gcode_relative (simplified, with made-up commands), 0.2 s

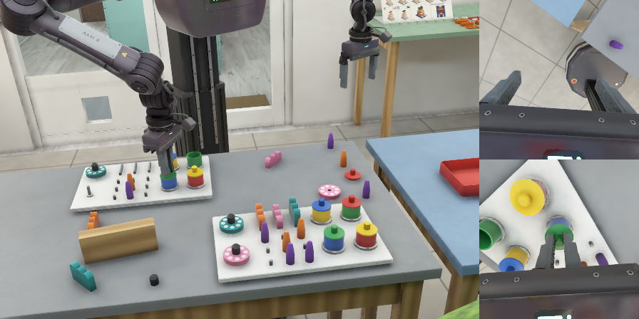R 238 -292 71, 0 0 -100, 52 -85 0, 13. L 282 350 174, 1 0 -100, 0 -100 0, 110. Base. Camera 1280 -733 686, -74 47 -47, 56 83 -5

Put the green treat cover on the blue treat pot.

T1 G91 G1 X-0.2 Y0.6 Z0.3 A-0.1 B-0.4 C0.1 S27.6
